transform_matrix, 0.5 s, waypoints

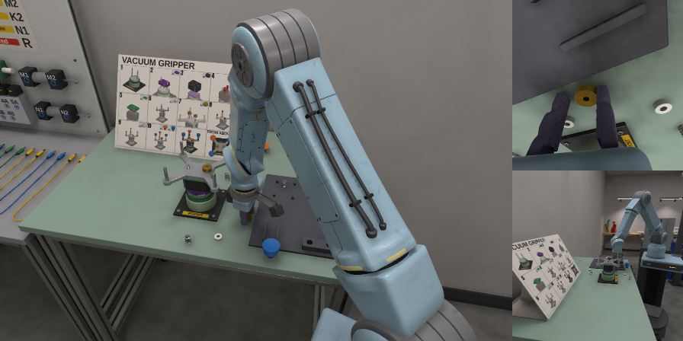R 441 -258 16, 0 0 -100, -9 100 0, 34. Base. Camera 149 261 651, 35 -70 -62, -89 -46 2
matrix: -0.996 -0.095 -0.002 0.441 -0.095 0.996 -0.004 -0.258 0.002 -0.004 -1.000 0.016; gripper: 0.034
base: 0.000 0.000 0.000

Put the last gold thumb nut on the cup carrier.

matrix: -0.995 -0.096 0.004 0.441 -0.096 0.995 0.002 -0.258 -0.004 0.002 -1.000 0.016; gripper: 0.014
